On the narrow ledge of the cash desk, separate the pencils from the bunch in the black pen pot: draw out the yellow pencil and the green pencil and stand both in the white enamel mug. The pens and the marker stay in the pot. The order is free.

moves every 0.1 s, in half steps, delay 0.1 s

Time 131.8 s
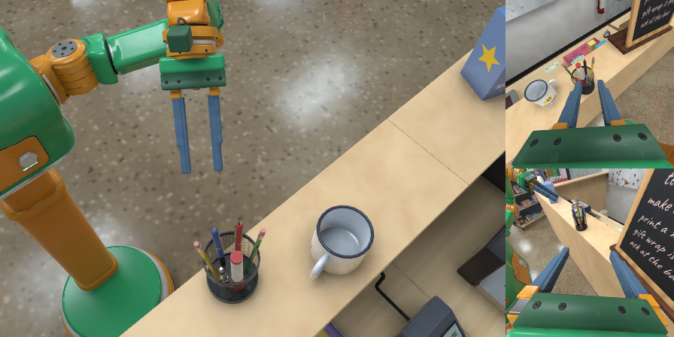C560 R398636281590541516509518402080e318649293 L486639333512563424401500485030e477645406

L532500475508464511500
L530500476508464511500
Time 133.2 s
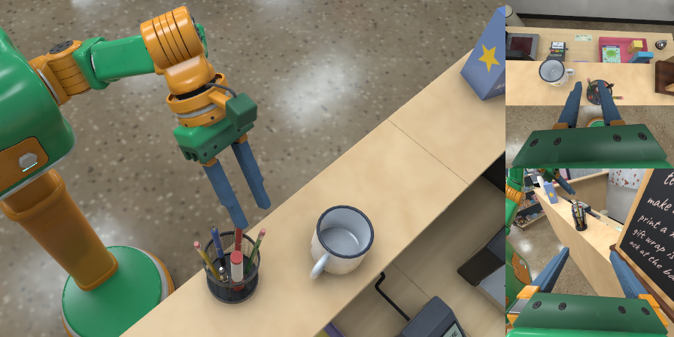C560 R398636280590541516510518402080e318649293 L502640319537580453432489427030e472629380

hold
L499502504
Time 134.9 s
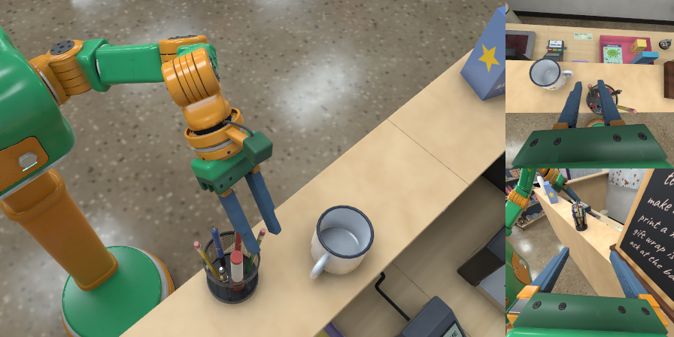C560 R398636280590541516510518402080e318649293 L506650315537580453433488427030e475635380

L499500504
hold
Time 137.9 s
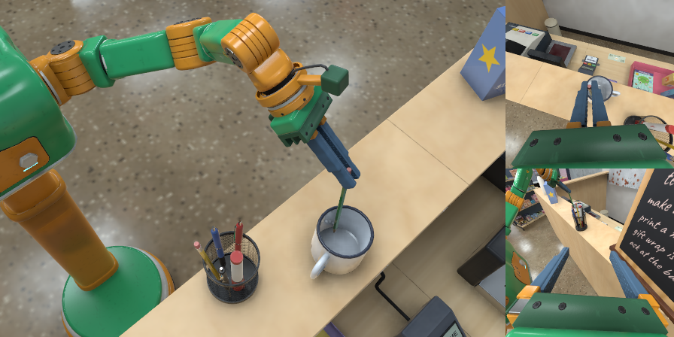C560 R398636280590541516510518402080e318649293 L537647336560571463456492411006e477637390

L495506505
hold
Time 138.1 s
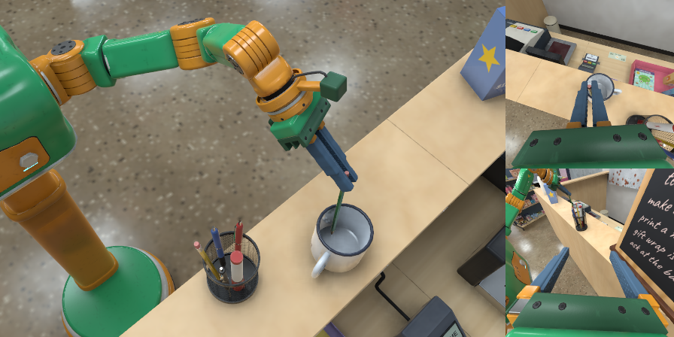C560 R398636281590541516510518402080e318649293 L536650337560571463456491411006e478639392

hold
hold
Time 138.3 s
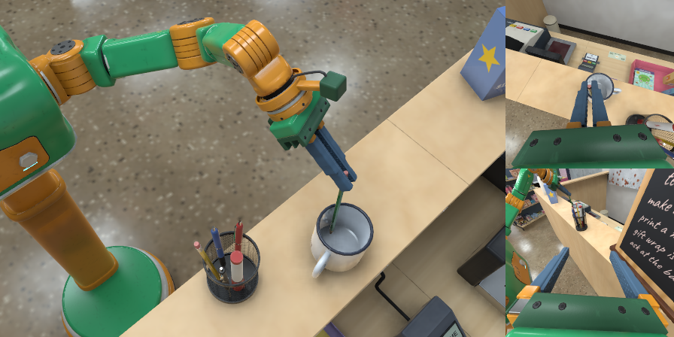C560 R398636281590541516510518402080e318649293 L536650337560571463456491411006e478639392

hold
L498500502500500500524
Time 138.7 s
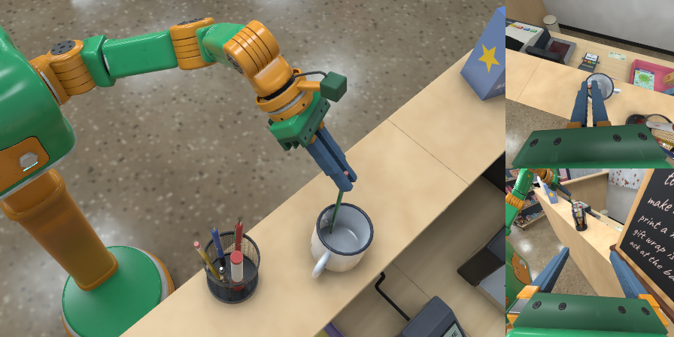C560 R398636281590541516510518402080e318649293 L536650337560571463456491411017e477639392

hold
L491486506
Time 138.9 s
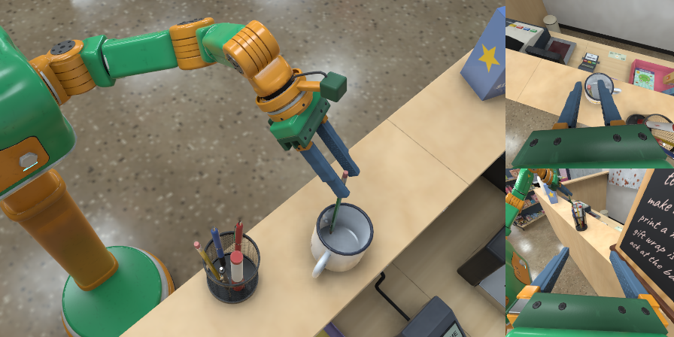C560 R398636281590541516510518402080e318649293 L536650337560571463456491411030e477639392

L478460513
L462446514
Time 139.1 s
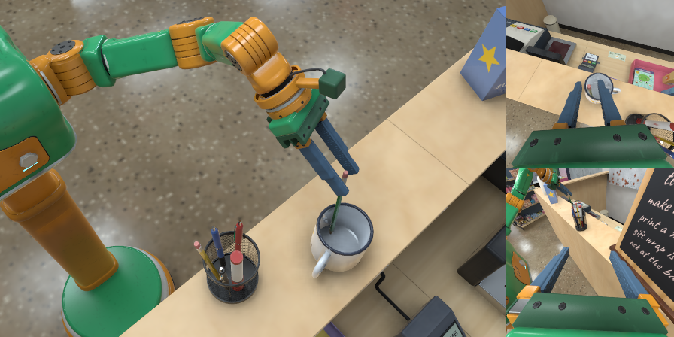C560 R398636280590541516509518402080e318649293 L535648337560571463456491411030e477638392

L446446507502502500500
L431460492506510499500
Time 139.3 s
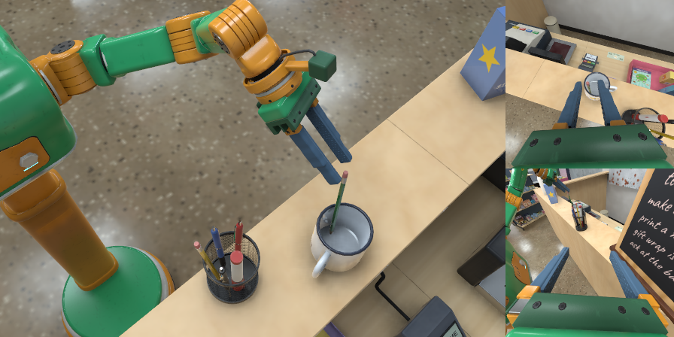C560 R398636281590541516510518402080e318649293 L531642338560571463456491411030e476635392

L422480477512520500500
L417496466514524499500
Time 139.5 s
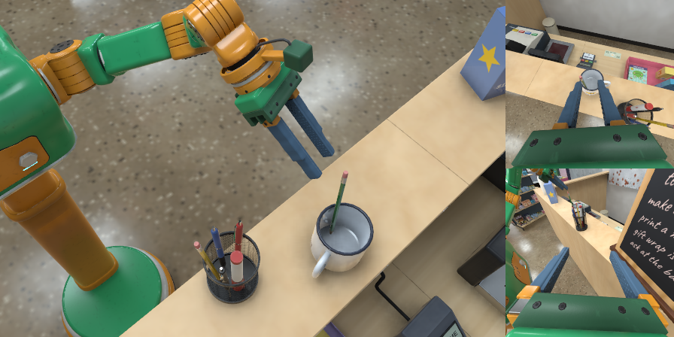C560 R398636281590541516510518402080e318649293 L523638337558572462451494413030e475633391

L410502457516526501500
L401504455516528501500e484472481
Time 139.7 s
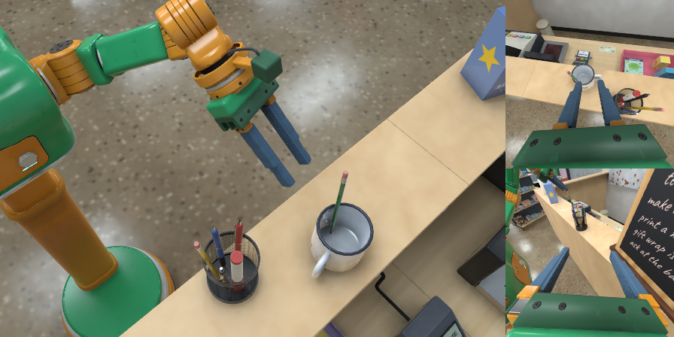C560 R398636281590541516509518402080e318649293 L514638332556574461444499417030e475632390

L399504455515528501500e477462486
L399504457515526501500e473460487
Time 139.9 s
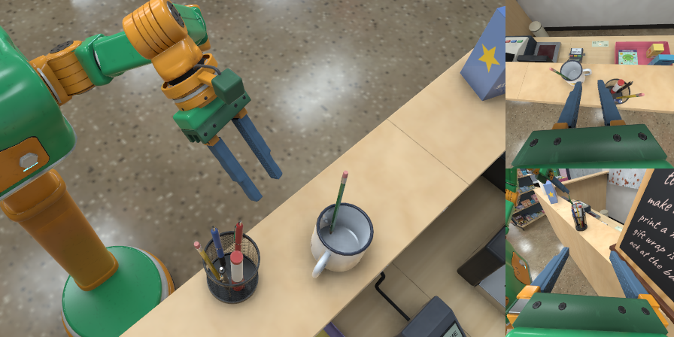C560 R398636280590541516509518402080e318649293 L504638327552576460436504424030e473629387

L402504459515526501500e472462475
L411506463513524501500e472466473
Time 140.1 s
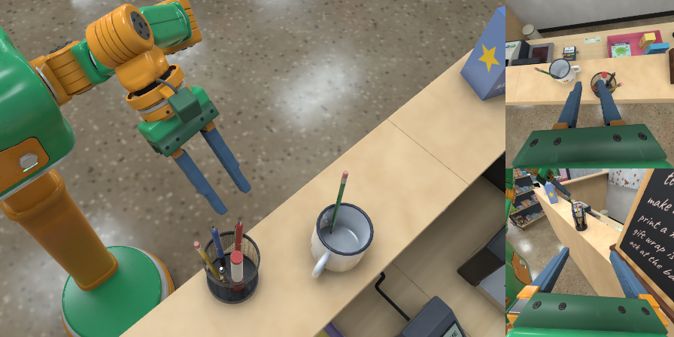C560 R398636280590541516509518402080e318650293 L493638322549577460429509430030e470624386

L428504470511520502500e474474475
L453502481507514503500
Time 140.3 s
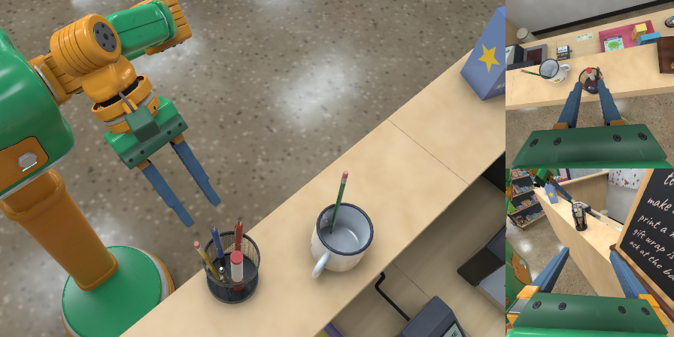C560 R398636280590541516509518402080e318649293 L484638318546579460424512436030e467621383

L478502492
L494502501500504502500
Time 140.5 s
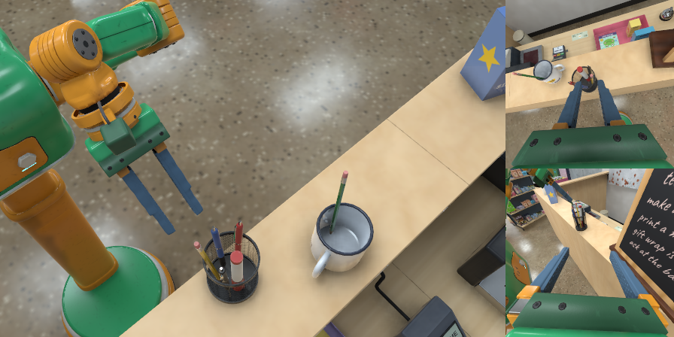C560 R398636280590541516510518402080e318649293 L480638316544580460421513440030e465619381

hold
hold
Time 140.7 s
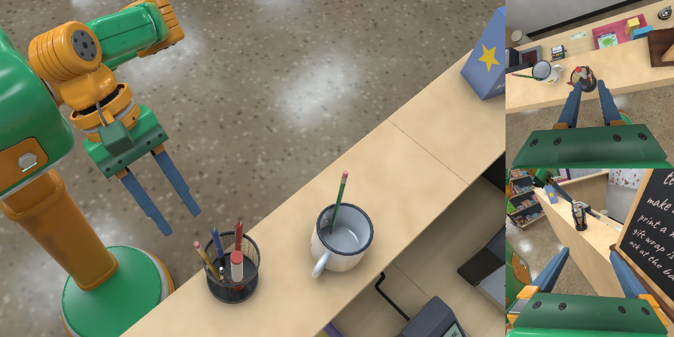C560 R398636280590541516510518402080e318649293 L480639316543581459421513441030e465619381

hold
hold
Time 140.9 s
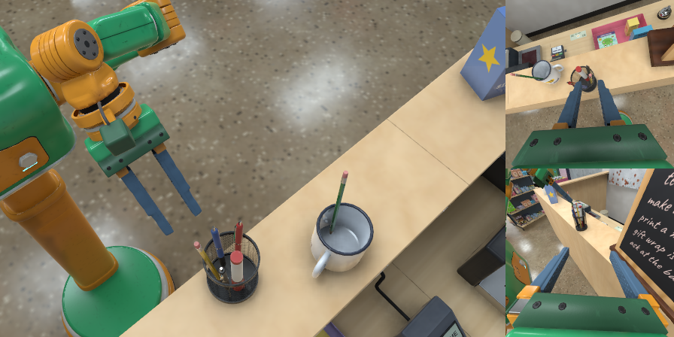C560 R398636280590541516510518402080e318649293 L480639316543581459420512441030e465619381

hold
hold
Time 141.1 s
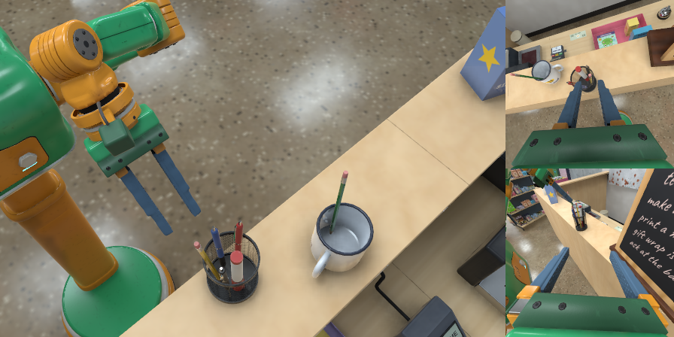C560 R398636280590541516510518402080e318649293 L480639316543581459420512441030e465619381

hold
L509514496
L518532488
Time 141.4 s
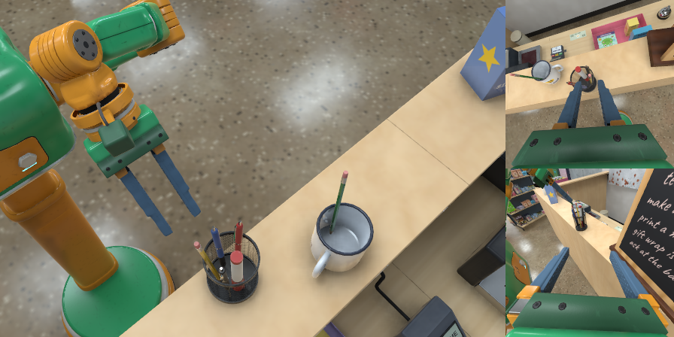C560 R398636280590541516510518402080e318649293 L480639315543581459420512441030e465619381

L523542483
L525542483500500498500
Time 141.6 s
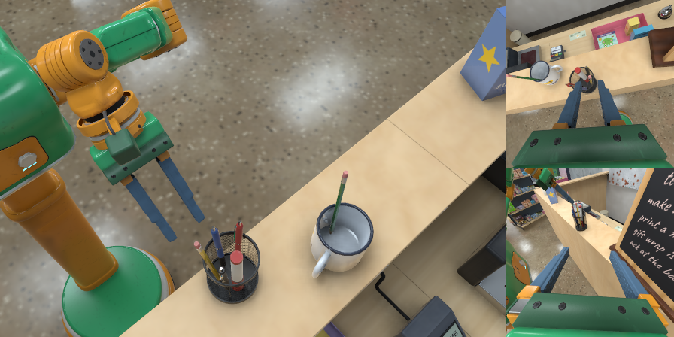C560 R398636280590541516509518402080e318649293 L482642314543581459420513441030e466620380

L521536483
L514528489
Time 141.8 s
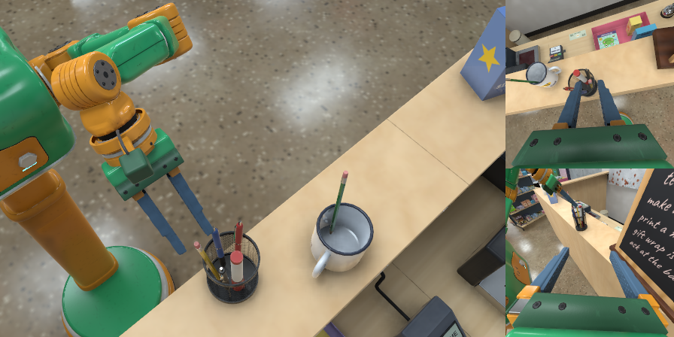C560 R398636280590541516509518402080e318649293 L484647311543581460421513441030e468623379

L507516496498500500500
hold
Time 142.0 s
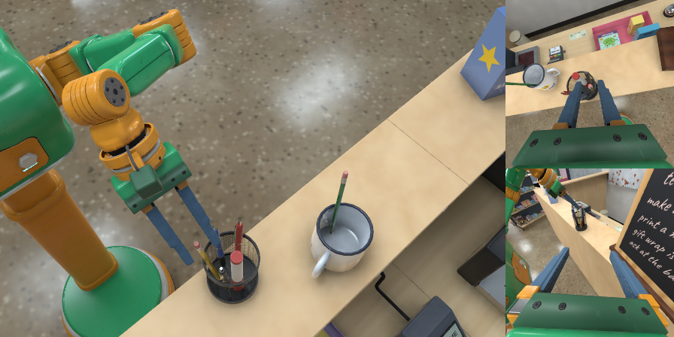C560 R398636280590541516509518402080e318649293 L486650310544580460421513441030e469624379

hold
hold
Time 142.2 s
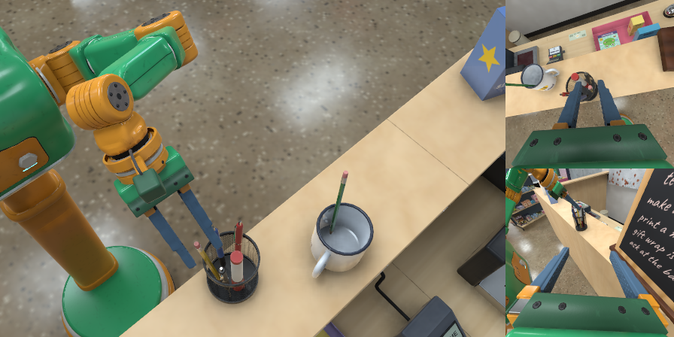C560 R398636280590541516510518402080e318649293 L487651309544580459421513441030e469625379

hold
hold
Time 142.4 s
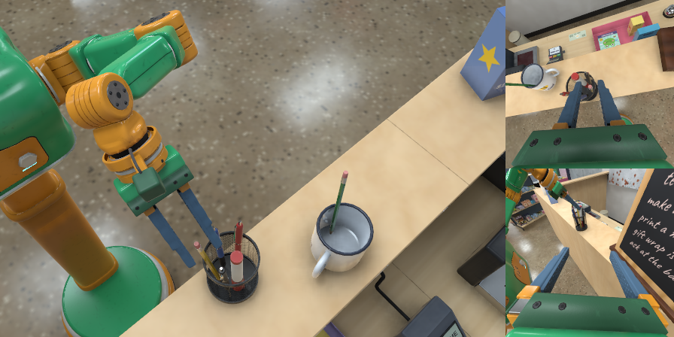C560 R398636280590541516510518402080e318649293 L486650309544580459421513441030e469625379

hold
L501500504
hold
L501500504
hold
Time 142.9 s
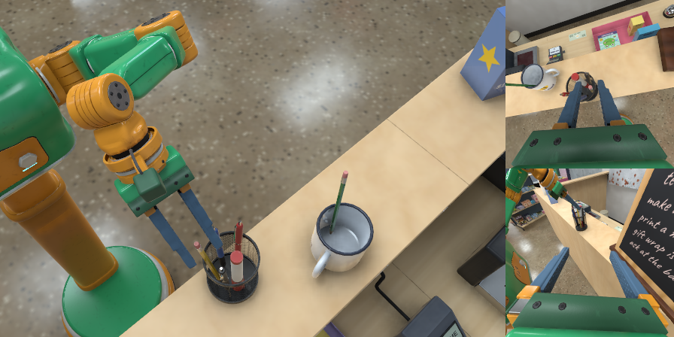C560 R398636280590541516510518402080e318649293 L487651309544580459421513441030e469625379

hold
L501500504500500500470
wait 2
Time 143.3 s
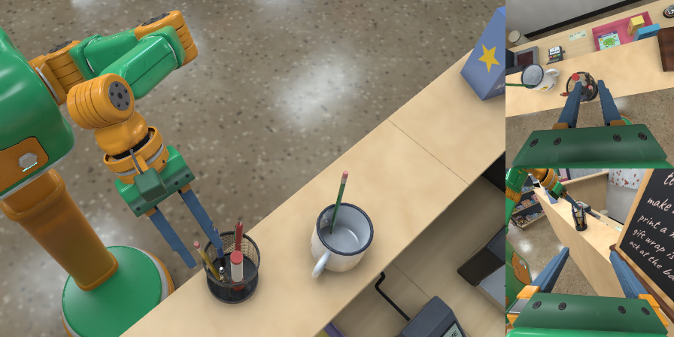C560 R398636280590541516509518402080e318649293 L487651309544580459421513441030e469625379

hold
hold
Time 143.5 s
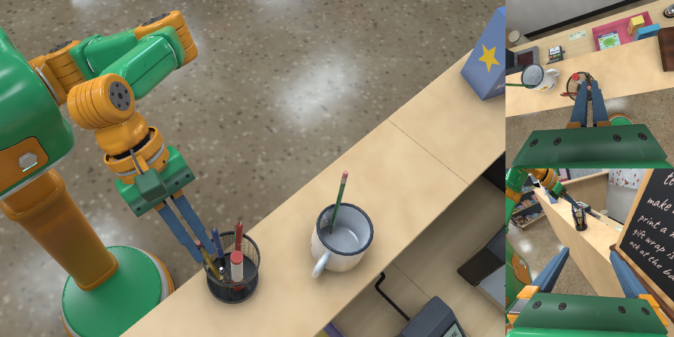C560 R398636280590541516510518402080e318649293 L487651309544580459421513441007e469625379

hold
L501484504498500500500
L501458504496500503500
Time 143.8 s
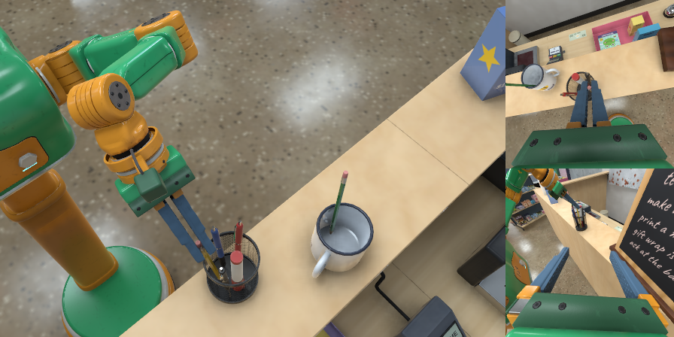C560 R398636280590541516510518402080e318649293 L487651309544580459421513441006e469625379

L503432505497500505500
L503412505497500505500
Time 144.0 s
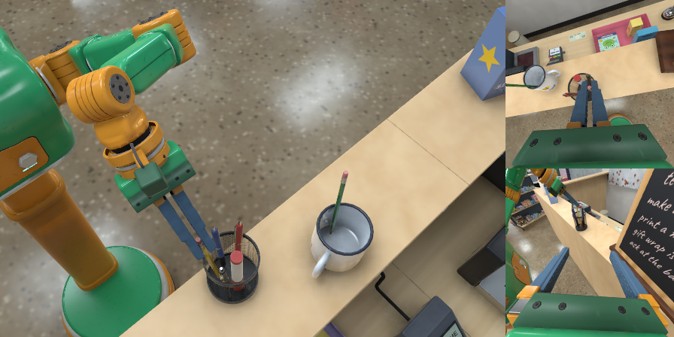C560 R398636280590541516509518402080e318649293 L487647310542580459420511440006e468623378

L498402511492500502500
L489400517487498495500
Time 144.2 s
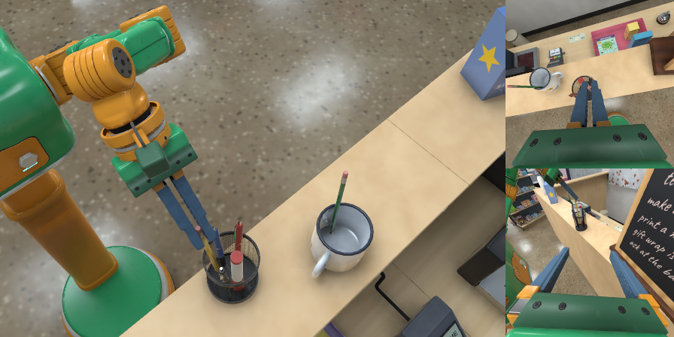C560 R398636280590541516509518402080e318649293 L487638310540582458420509441006e464619376

L484404522481498488500
L481412524481500486500
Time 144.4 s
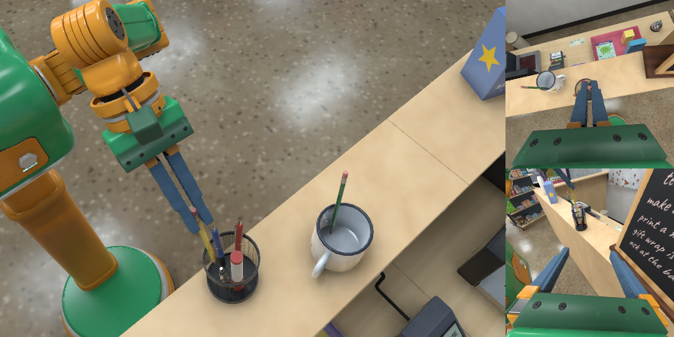C560 R398636280590541516509518402080e318649293 L486627311540579455420506440006e459615375

L487428525483500487500
L499448525485498489500
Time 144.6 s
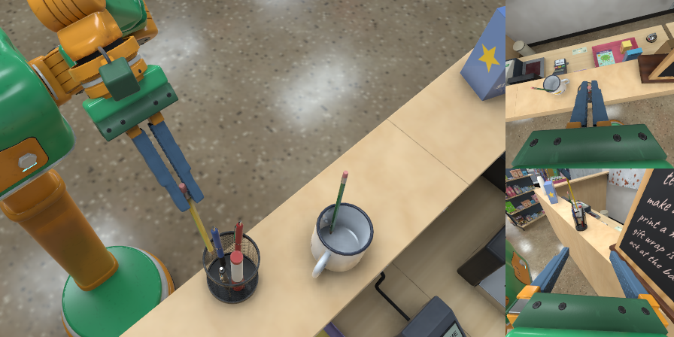C560 R398636280590541516510518402080e318649293 L484617313544574449420506440007e456612377

L521468524488492492500
L544488526491486496500
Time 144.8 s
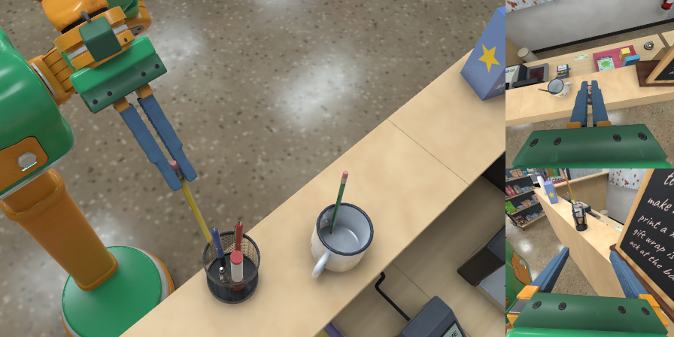C560 R398636281590541516510518402080e318649293 L484611316548569446421506439007e455611379

L564500532492480500500
L577508537490476500500
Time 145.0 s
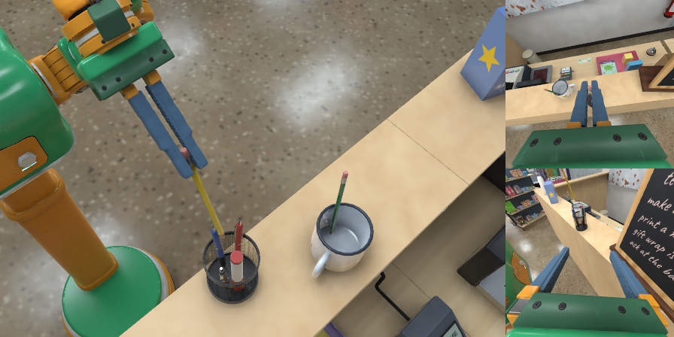C560 R398636280590541516510518402080e318649293 L488610318551567446424505435007e456611381

L577512537492478500500
L566510533494482499500
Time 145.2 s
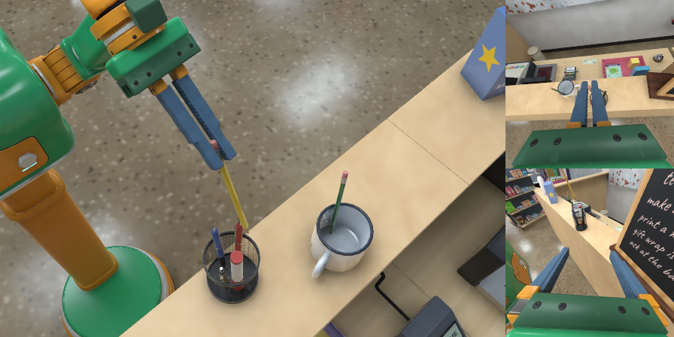C560 R398636280590541516510518402080e318649293 L496611321555565448430503429007e459612383

L544506524496486499500
L519502512
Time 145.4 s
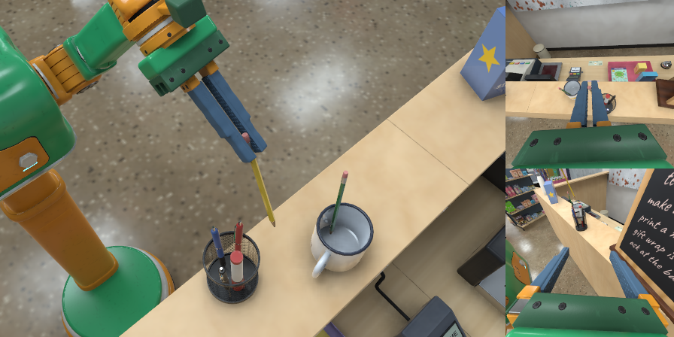C560 R398636280590541516510518402080e318649293 L504612325559564450435501424007e461614385

hold
hold
